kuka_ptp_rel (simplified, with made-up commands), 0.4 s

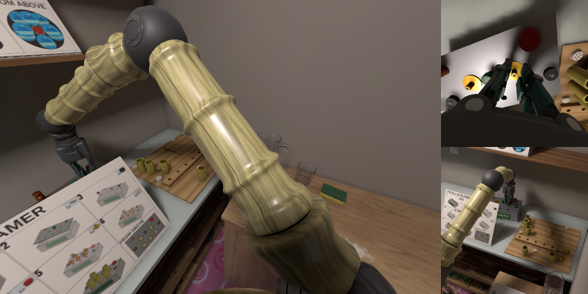R joints 130 -3 34 78 -28 -60 40, 829 87 118, 0 0 -100, 0 -100 0, 20. Torso joints 535. Base. Camera 121 -53 572, 66 -50 -56, -60 -80 0

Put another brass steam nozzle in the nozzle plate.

PTP_REL {A1 1.46, A2 1.10, A3 -0.01, A4 0.09, A5 0.45, A6 -1.50, A7 -1.02}
GRIP(26.0)
